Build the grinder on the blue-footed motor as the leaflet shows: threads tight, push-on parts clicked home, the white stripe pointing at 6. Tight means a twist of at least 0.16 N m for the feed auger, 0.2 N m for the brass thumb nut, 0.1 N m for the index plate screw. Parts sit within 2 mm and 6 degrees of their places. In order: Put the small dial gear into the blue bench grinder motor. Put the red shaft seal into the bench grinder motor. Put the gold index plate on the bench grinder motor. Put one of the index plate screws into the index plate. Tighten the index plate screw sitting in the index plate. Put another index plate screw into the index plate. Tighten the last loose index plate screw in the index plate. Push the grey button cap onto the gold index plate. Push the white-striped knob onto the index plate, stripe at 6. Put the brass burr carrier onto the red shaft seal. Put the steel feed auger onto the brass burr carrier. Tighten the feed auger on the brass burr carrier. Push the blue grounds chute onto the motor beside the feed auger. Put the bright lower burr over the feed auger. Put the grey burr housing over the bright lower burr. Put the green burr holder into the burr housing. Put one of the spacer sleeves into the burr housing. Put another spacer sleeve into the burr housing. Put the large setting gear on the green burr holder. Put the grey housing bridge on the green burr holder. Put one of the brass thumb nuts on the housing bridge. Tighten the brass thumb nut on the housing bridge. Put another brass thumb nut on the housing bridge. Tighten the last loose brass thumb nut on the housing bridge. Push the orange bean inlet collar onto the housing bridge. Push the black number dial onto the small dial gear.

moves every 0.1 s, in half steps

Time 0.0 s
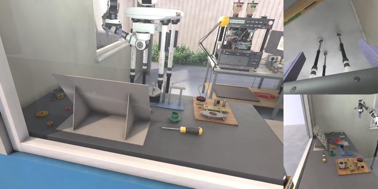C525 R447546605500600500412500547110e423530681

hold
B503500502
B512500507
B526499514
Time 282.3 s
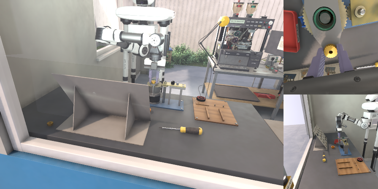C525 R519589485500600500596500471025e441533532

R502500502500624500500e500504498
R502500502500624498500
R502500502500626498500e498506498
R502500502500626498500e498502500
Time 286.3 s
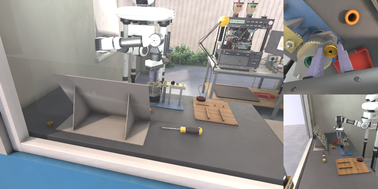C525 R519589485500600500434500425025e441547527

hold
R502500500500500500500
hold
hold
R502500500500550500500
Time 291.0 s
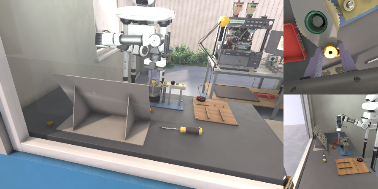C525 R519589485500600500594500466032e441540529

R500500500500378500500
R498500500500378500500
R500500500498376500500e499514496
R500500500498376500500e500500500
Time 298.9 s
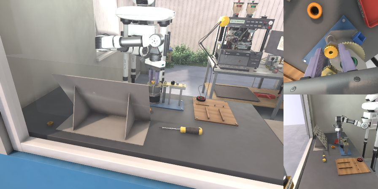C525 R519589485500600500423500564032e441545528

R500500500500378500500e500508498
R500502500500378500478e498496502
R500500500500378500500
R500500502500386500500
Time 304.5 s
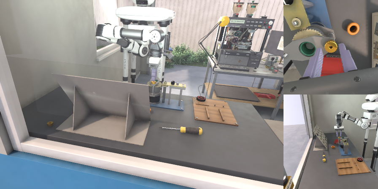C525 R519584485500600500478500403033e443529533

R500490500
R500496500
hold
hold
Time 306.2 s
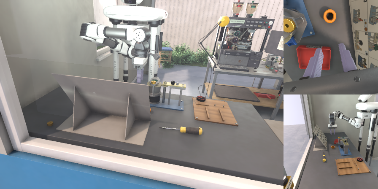C525 R500582470500600500478500403033e423528518

hold
hold
R480498504500502500500
R454498507500506500500
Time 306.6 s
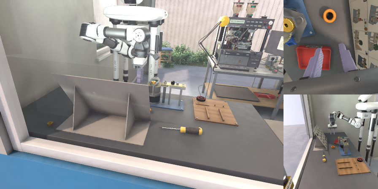C525 R498582470500600500477500403033e422528519

R423498513500508500500
R399496517500512500500
R379496519500514500500e430512580
R370496521500514500506e431516588
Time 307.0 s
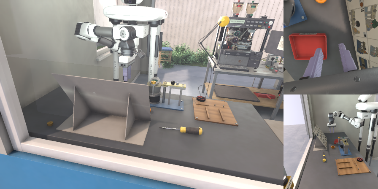C525 R479581473500600500470500405033e410529532

R368496521500514500500e440518589
R368496521500516500500e448516589
R368496521500516500500e457514585
R368496521502514502500e463514584
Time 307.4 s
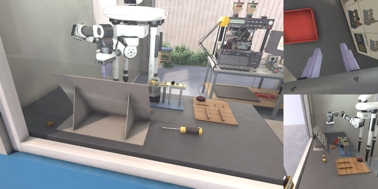C525 R452580478500600499460500408039e399533551

R368496521502514502500e470514579
R368496521500516500500e477516572
R366500513498516498500e481516563
R368506503498516498500e484522546
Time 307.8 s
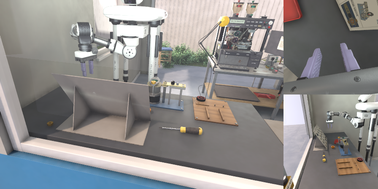C525 R425580481501600499450500413039e394536566

R372516481497516494500
R382528459494516491500
R394538435490514488500
R409548419487514486500
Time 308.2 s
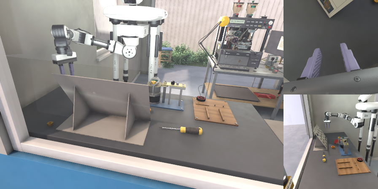C525 R401584474507600495441500419039e392543566

R421552405487512484500
R432556399484512483500
R450556398485510485500
R472558404488508488500
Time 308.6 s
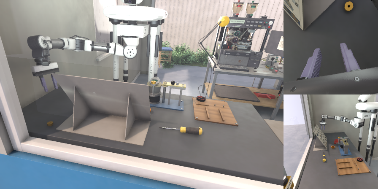C525 R386595455519597485435501424039e393553552

R497556407490504492500
R515556410491502494500
R527554418493500495500
R529554429493500497500
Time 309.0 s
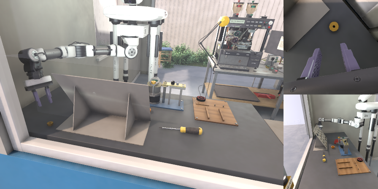C525 R387607438524595479433501425039e400560536

R527550448
R520544468498502498500
R513530483
R507518493
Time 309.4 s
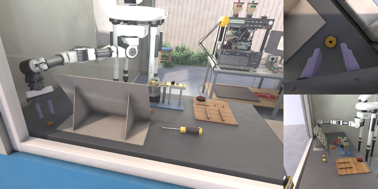C525 R391616430526594478433501426039e403565530

hold
hold
hold
hold
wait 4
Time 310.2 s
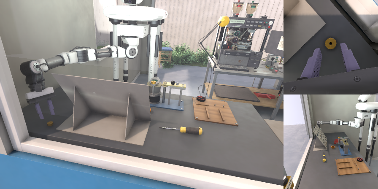C525 R391616430525594477433500426039e403565530

R504518499
R507536497
R509544492
R510538490
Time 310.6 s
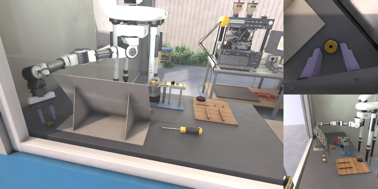C525 R392622429525594477433500426039e404568529

R507526493
R504516497
hold
hold
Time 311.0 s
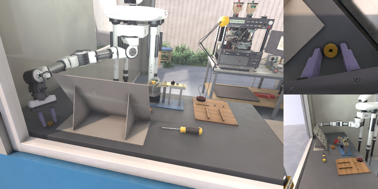C525 R393626428525594477433500426039e405570528

R500500500500500500470
hold
hold
hold
hold
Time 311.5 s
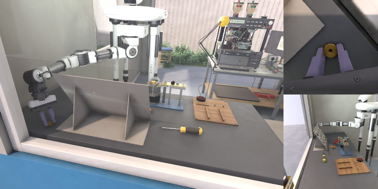C525 R393626428525594477433500426025e405570528

hold
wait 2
R499486506
R495474515
R485474539
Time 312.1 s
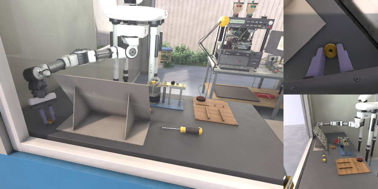C525 R393623430525594477433500426025e403569530

R479488563
R473496581
R471500585e461512583
R472500577500498500500
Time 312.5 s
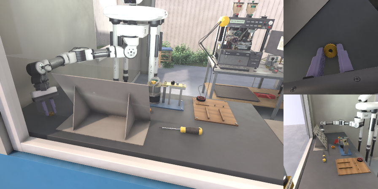C525 R387622446525594477433500426025e395569546

R477504563
R485512541
R492520524
R498520509
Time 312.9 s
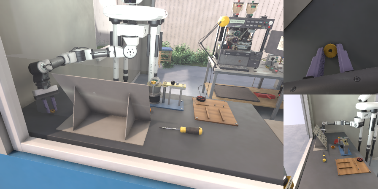C525 R385624454525594477433500426025e392571555

R498514502
R500506500
R500502500500500500514
hold
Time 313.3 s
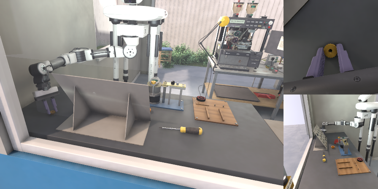C525 R385626454525594477433500426025e392572555

hold
hold
hold
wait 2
R500500500503500504500
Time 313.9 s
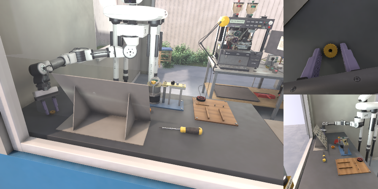C525 R385626454525594477433500426039e392572555

R500500500507500507500
R500500500513500514500
R500500500518500519500
R500500500519500523500
